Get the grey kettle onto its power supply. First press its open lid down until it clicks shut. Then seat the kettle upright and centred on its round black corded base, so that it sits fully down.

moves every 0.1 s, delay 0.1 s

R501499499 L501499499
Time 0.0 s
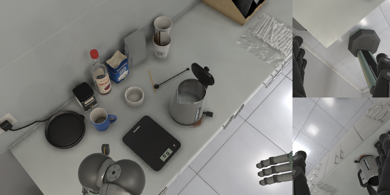C563 R600689286500600501400500500126t500425645i523574647m500574647r477574647e648622222 L478698276500600499600500499126t500576645i523426647m500426647r477426647e481628199

L503500501502493499500t500496500i500504500m500504500r500504500e497501498
L505502503505483498500t500493500i500508500m500508500r500508500e491504492
R501500498 L507504505508472496500t500490500i500510500m500510500r500510500
L509505507510463494500t500489500i500510500m500510500r500510500
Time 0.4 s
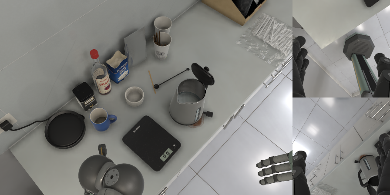C563 R600689286500600500400500500126t500425645i523574647m500574647r477574647e647622222 L480699277502600504599497516121t500571645i523432647m500432647r477432647e479628198

R501499498 L510506509510458491500t500490500i500510500m500510500r500510500e473520486
L510507510510454488500t500492500i500511500m500511500r500511500e474522487
L510506510509452485500t500494500i500511500m500511500r500511500e474524488
L511506510508451482500t500494500i500511500m500511500r500511500e476524489
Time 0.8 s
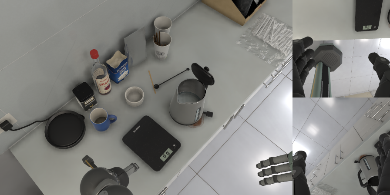C563 R600689285500600500400500500126t500425645i523574647m500574647r477574647e647622222 L484702282508597522568478570098t500560646i523444647m500444647r477444647e467637191

L511507510507452480500t500494500i500511500m500511500r500511500
L511507510506452478500t500493499i500511500m500511500r500511500
L510507510505453475500t500492499i500511500m500511500r500511500
L510507510504455473500t500491500i500512500m500512500r500512500
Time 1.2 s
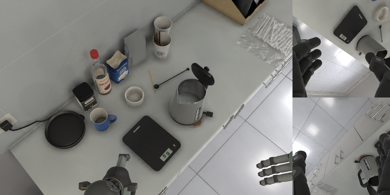C563 R600689285500600500400500500126t500425645i523574647m500574647r477574647e647622222 L488705287515590540495460592079t500553645i523457647m500457647r477457647e456650187

L511507510503456470500t500490500i500512500m500512500r500512500
L511508510502458468500t500490500i500505500m500505500r500505500
L511508510501460467500t500490500i500505500m500505500r500505500
L510507510500461465500t500490500
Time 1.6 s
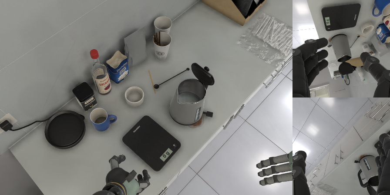C563 R600689286500600500400500500126t500425645i523574647m500574647r477574647e648622222 L492709293523580556426477564058t500543645i523468647m500468647r477468647e447667187

L510507510499462462500t500489500
L511508510498465460500t500497499i500503499m500503499r500503499
L511508510496467459500t500487497i500508498m500508498r500508498
L511508510495469458500t500498500i500501500m500501500r500501500e499559511
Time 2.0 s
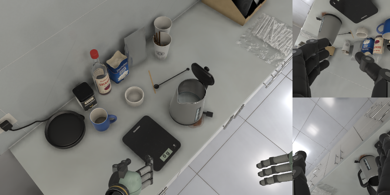C563 R600689286500600500400500500126t500425645i523574647m500574647r477574647e648622222 L497712298531566569406530514046t500535645i523471646m500471646r477471646e441689189

L511508510495471457500t500497500i500501500m500501500r500501500e503559509
L510509510494473455500i500497501m500497501r500497501
L510508510493475454500
L511508511492478453500
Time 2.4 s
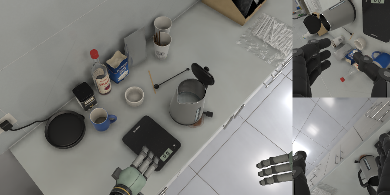C563 R600689286500600500400500500126t500425645i523574647m500574647r477574647e647622222 L501715303538550578447581474041t500531645i523473646m500473646r477473646e442715193

L511508511491481452500
L511508510490483452500i500499500m500499500r500499500
L511508510489485451500
L511508511488488451500
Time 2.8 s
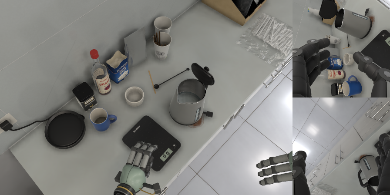C563 R600689286500600500400500500126t500425645i523574647m500574647r477574647e647622222 L505719308545531584522587456042t500531645i523472647m500472647r477472647e450739195

L512508511487491451500
L513508512487493450500
L515508514487494452500
L518506516487495456500
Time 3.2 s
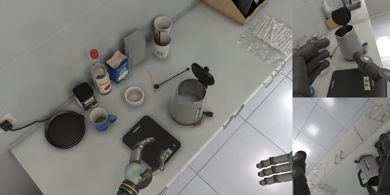C563 R600689286500600500400500500126t500425645i523574647m500574647r477574647e647622222 L510722314550512586578536449042t500531645i523471647m500471647r477471647e464759196

L523503518491496468500
L527501520498495485500
L533499524501492497500
L541497530499490501500
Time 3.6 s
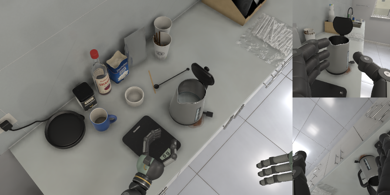C563 R600689286500600500400500500126t500425645i523574647m500574647r477574647e647622222 L520724323547502588588499453042t500531645i523471647m500471647r477471647e479770202

L547495534497487501500
L550494535496486502500
L551494534496486502500
L548494532496487502500e546497533
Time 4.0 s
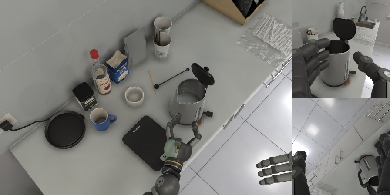C563 R600689286500600500400500500126t500425645i523574647m500574647r477574647e647622222 L540722339529506595596498471042t500531645i523471647m500471647r477471647e497774218

L545495530496488501500e532488535
L543495530497488501500
L542496530497487502500
L543496532496486502500
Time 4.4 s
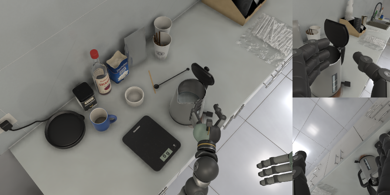C563 R600689285500600500400500500126t500425645i523574647m500574647r477574647e647622222 L559720353512513598599497488042t500531645i523471647m500471647r477471647e513770233

L545495534496486502500
L543494532497487502500
L536494527497488502500e545456531
L527495520498491501500e538464520
